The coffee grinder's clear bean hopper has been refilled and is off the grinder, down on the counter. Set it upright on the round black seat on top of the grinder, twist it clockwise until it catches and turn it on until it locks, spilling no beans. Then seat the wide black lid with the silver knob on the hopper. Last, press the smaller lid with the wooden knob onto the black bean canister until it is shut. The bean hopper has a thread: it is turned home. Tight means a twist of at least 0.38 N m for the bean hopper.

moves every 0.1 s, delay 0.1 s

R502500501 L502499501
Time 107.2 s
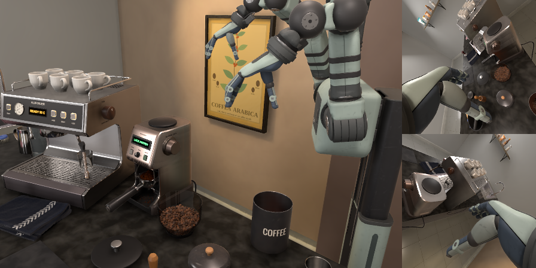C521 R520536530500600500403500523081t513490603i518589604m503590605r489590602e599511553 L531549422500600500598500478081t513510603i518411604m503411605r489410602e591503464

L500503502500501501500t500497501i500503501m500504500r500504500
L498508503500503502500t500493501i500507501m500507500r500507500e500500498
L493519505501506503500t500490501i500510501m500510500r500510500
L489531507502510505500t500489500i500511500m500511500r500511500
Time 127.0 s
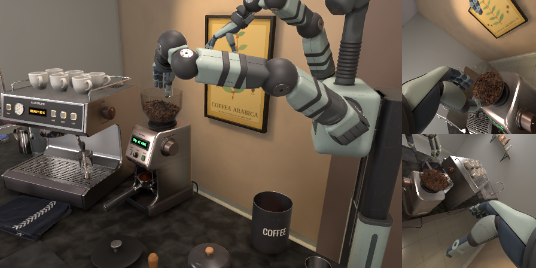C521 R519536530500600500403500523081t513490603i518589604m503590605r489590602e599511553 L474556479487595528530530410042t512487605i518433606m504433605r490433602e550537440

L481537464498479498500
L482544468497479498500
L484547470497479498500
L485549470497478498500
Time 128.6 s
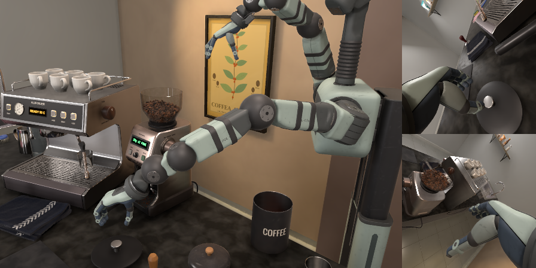C521 R519536530500600500403500523081t513490603i518589604m503590605r489590602e599511553 L447633424488599501599512492046t512490604i518432606m504431605r490431602e539561443

L502506501
hold
hold
L502499501
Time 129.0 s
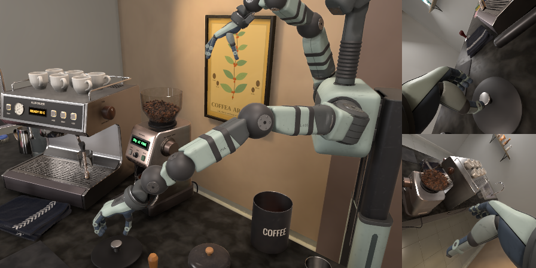C521 R520536530500600500403500523081t513490603i518589604m503590605r489590602e599511553 L447637423487599501599513495046t512490604i518432606m504431605r490431602e538565443

L502500501t500497500i500502500m500502500r500502500
L503504500i500501500m500501500r500504500
L504508500t500493500i500503500m500502500
L505515500t500499500r500501500
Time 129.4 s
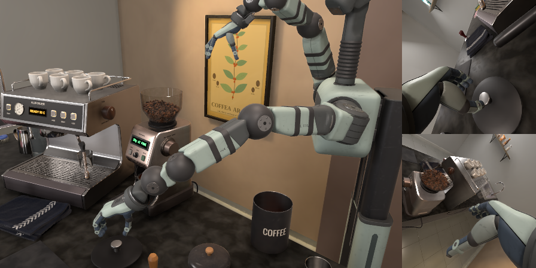C521 R519536530500600500403500523081t513490603i518589604m503590605r489590602e599511553 L447638423487599501599513495043t512488604i518433606m504432605r490433602e538565442

L504519501t500499500r500501500
L502517501t500495499i500504499m500503499
L502512501t500501500i500501500m500502500
Lt500501500
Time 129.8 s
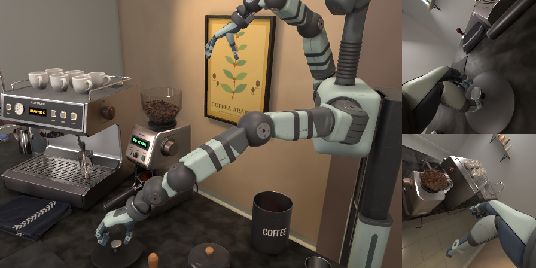C521 R520536530500600500403500523081t513490603i518589604m503590605r489590602e599511553 L448646423488599501599513495038t512485604i518435605m504434605r490435602e538571442

hold
Lt500501500i500501500
Lt500496500i500504500m500504500r500504500
Li500506500m500505500r500505500
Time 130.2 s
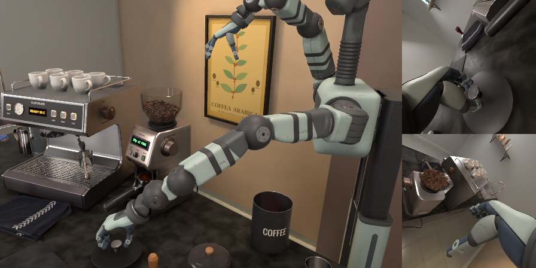C521 R520536530500600500403500523081t513490603i518589604m503590605r489590602e599511553 L448647423487599501599513495038t512486604i518436606m504435605r490435602e538572442

L502499501t500495500i500506500m500505500r500505500
Lt500496500i500506500m500505500r500505500
Lt500496500i500506500m500505500r500505500
Lt500499500i500501500m500505500r500505500
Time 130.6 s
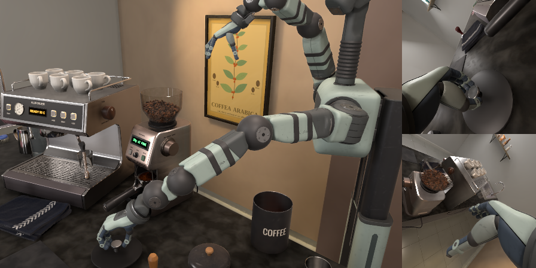C521 R519536530500600500403500523081t513490603i518589604m503590605r489590602e599511553 L448647423487599501599513494027t512481604i518442606m504441605r490441602e538572442

Lt500501500m500505500r500505500
Lt500496499i500504499m500500499r500506500
Lt501491498i499507498m500501499
Lt501491499i500506499
